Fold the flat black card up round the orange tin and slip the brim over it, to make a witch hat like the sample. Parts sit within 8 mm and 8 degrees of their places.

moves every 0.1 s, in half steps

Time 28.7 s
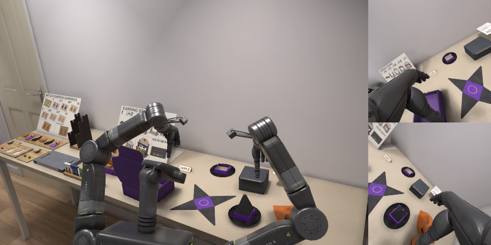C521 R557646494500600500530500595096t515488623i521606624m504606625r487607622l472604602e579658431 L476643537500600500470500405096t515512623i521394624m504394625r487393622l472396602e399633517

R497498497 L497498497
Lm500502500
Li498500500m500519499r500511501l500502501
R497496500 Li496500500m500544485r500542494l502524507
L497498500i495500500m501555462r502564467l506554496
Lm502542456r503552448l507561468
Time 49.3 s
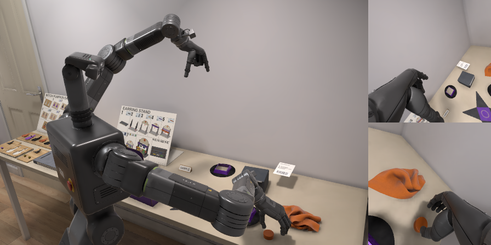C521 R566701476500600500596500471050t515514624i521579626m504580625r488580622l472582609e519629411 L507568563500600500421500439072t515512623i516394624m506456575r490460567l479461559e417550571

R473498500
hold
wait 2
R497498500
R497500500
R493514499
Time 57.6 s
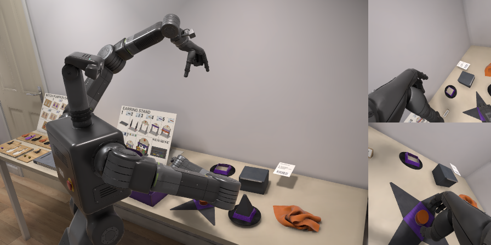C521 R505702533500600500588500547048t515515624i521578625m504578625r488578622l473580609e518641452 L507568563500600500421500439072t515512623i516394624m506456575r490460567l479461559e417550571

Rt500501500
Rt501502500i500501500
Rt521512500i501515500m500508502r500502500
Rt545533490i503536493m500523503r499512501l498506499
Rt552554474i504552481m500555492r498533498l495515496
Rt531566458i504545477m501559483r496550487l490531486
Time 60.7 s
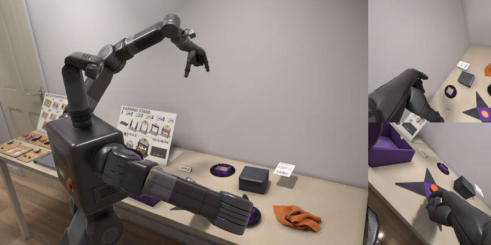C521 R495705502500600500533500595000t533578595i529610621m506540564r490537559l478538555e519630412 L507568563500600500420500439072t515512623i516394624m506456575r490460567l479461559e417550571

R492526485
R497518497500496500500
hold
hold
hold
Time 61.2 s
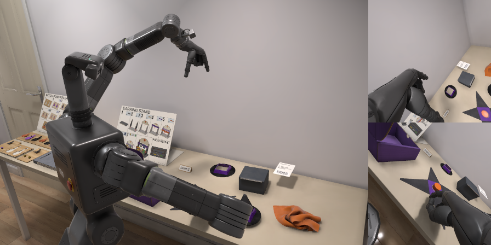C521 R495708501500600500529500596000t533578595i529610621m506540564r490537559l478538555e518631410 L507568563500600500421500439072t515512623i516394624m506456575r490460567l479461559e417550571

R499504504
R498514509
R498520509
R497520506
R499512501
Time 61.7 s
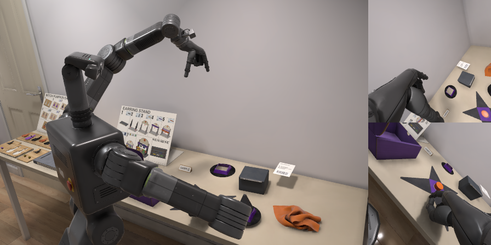C521 R495711502500600500529500596000t533578595i529610621m506540564r490537559l478538555e518633412 L507568563500600500421500439072t515512623i516394624m506456575r490460567l479461559e417550571

hold
Ri500499501
hold
hold
R506500511
R511500521e511494526
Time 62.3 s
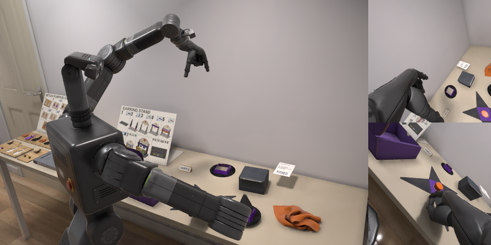C521 R495711503500600501529499596000t533578595i529610621m506540564r490537559l478538555e518633412 L507568563500600500421500439072t515512623i516394624m506456575r490460567l479461559e417550571

R513500531
R510500533
R507500534
R506500535
R506500535
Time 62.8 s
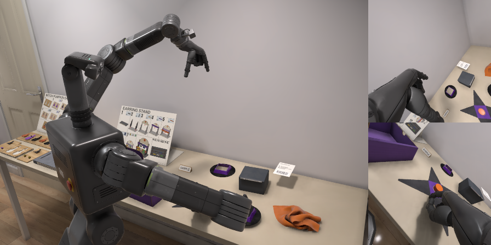C521 R498711510500600501529499596000t533578595i529609622m506540564r490537559l478538555e520633419 L507568563500600500421500439072t515512623i516394624m506456575r490460567l479461559e417550571

R504500534
R503494524i500501500
R498488514
R496488504
R496492502
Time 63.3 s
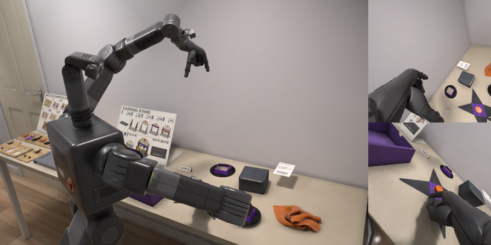C521 R498710515500600500530500596000t533578595i529610622m506540564r490537559l478538555e521633424 L507568563500600500421500439072t515512623i516394624m506456575r490460567l479461559e417550571

hold
hold
hold
R497490500 L493526505501498496500t500495501i500505501
R497484500 L492558509501494490500t500489501i500511501
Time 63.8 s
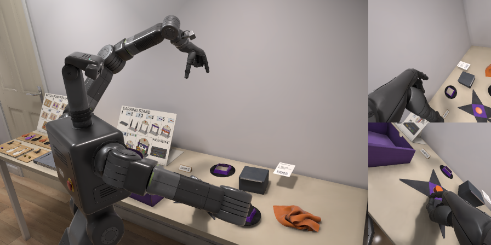C521 R498709515500600500529500596000t533578595i529610622m506540564r490537559l478538555e521633424 L507571564501600501421502439067t515509624i516398625m506456575r490460567l479461559e417550572

R497476500 L491594516502494486500t500488501i500511501
R499476501 L490608517501496482500t500489500i500512496e463534561
R506476503500494500500 L489622515502496480500t500490494i500513487e466536558
R514478505499490501500 L489622512502496480500t500488487i501514483e473538551
R523476505499486504500 L491620510502494483500t501489483i501511487e484540542
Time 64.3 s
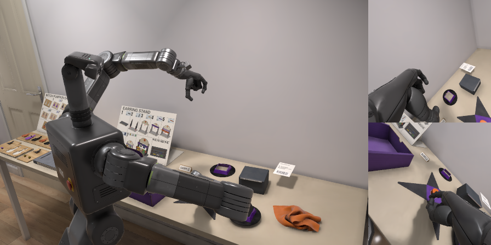C521 R500704516499600500525501597000t533578595i529610622m506540564r490537559l478538555e522629423 L506599567517599503425514435035t516489616i516421611m506456575r490460567l479461559e409558586

R530474506499484504500 L491622510502494483500t501491487i501510494e492542536
R533474508499484504500 L489622509503490484500t501489494i501510499e503544530
R532476510499484504500 L488622508505490486500t500489498i500505500e514546523
R532482510500484503500 L487622502505486488500t500495499i500505500e526546516
R534484510500484503500 L486622498504484490500e537548507
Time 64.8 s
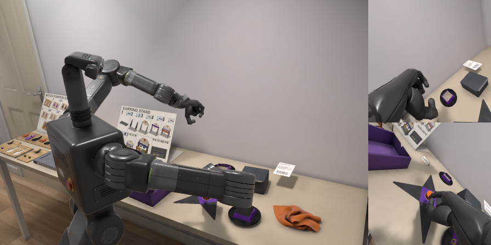C521 R508699518496600499512502599000t533578595i529610622m506540564r490537559l478538555e524619424 L504629569527596508433525430017t517476606i517432608m506456575r490460567l479461559e410569592

R532488510500484500500 L483620492505480494500t500501500e551550498
R532492510501484501500 L481618488507476498500i500501500e562554489
R529496507503484500500 L476616481509472502500t500497500e575558477
R529500507504484501500 L473616473507468507500t500498500e582562466
R526504507506484500500 L470608467506466511500t501497499i501504499m500500499r500500499l500500499e580576462
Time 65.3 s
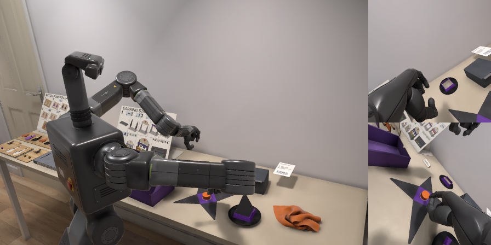C521 R516698520495600500498500600000t533578595i529610622m506540564r490537559l478538555e526613428 L499658565524595519450529418015t517475606i517433608m506456575r490460567l479461559e426582589

R526508507507484498500e502492515 L467602462504464517500t501499500i500501500l500499500e572590460
R522512506508486497500e502502510 L463594458501462520500t500497499i500503499
R519512506508486497500e499516501 L463582458500464521500t500499500i499498500l500500501
R514516505510486498500e497530494 L460576458497464521500m500500501
R516516503510486498500 L458574457495466523500
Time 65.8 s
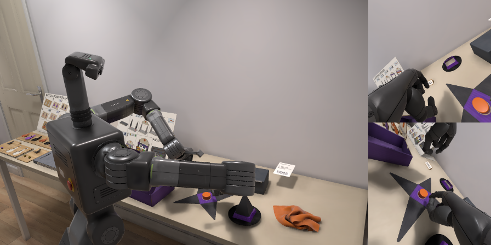C521 R521702522496600507486493599000t533578595i529610622m506540564r490537559l478538555e526614429 L490680556501597523472522406013t517473606i517433608m506456574r490460566l478461560e441601579

R511520502511488497500 L458574454493466523500
R510520501511488497500 L458570454491466524500
R506518500510490498500 L457568455490466523500e510596468
R503516500507494498500 L457568455487466523500e495614476
R500514500 L455572457485466522500e489606476
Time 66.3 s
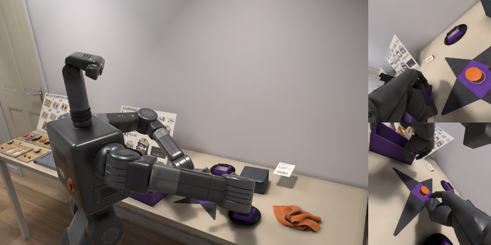C521 R524707522497599514479486597000t533578595i529610622m506540564r490537559l478538555e524624426 L480697544476597511497511401013t517473606i517433608m506456575r490460566l478461560e445623571

R496516502501498499500 L456572460487468520500e492586471
R497514500 L464568468491474516500e492568471
R497512500 L475558477492482512500e489558476
R497506500 L488536489496490504500
L493514496
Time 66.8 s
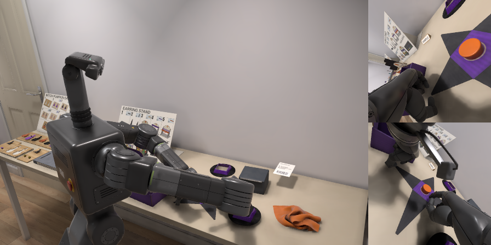C521 R524710522497599514478486596000t533578595i529610622m506540564r490537559l478538555e523627427 L473710537465594500513505401013t517473606i517433608m506456575r490460566l478461560e442639565

hold
hold
L499498501
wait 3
L496496502
hold
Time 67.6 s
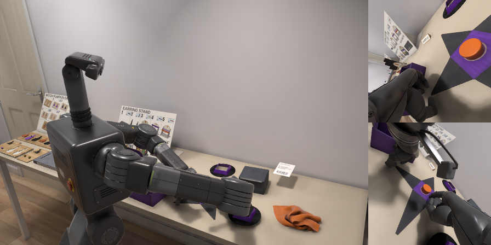C521 R524710522497599514478486596000t533578595i529610622m506540564r490537559l478538555e523627427 L473710538466594500513505401013t517473606i517433608m506456575r490460566l478461560e442639565

hold
hold
L499470501e507474507
L499444504499504499500e511448518
L505430518495510493500e507426536
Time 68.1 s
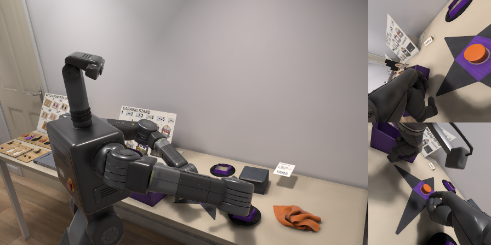C521 R524710522497599514478486596000t533578595i529610622m506540564r490537559l478538555e523627427 L473705538466594500512504401013t517473606i517433608m506456575r490460566l478461560e443635567

L506446529492516490500e501424541
L504488520496526496500e504456517
L497532497502532504500e505508488
L492560482506530508500e503552470
L491560481506520505500e496562472
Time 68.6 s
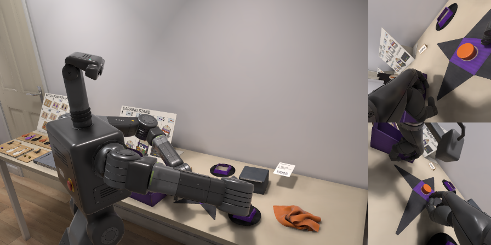C521 R524710522497599514478486596000t533578595i529610622m506540564r490537559l478538555e523627427 L474707540467594506490503401013t517473606i517433608m506456575r490460566l478461560e444629569

L492536488504512501500e495542482
hold
L497500500
hold
hold
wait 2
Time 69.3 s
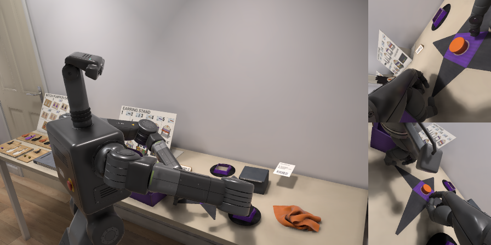C521 R524710522497599514478486596000t533578595i529610622m506540564r490537559l478538555e523627427 L473710539467594509487505401013t517473606i517433608m506456575r490460566l478461560e443635567

hold
L497498500
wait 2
R499508504
R500518506 L497498500
R502524504
R501522499
R501514499i500501499
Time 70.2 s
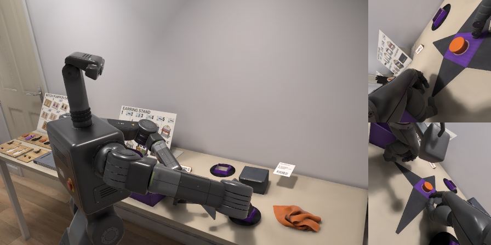C521 R524714523497599514478485596000t533578595i529611621m506540564r490537559l478538555e522631428 L473710538467594509487505401013t517473606i517433608m506456575r490460566l478461560e443635567

hold
Ri499498501
Ri499496502
Ri499495502
Le508486497
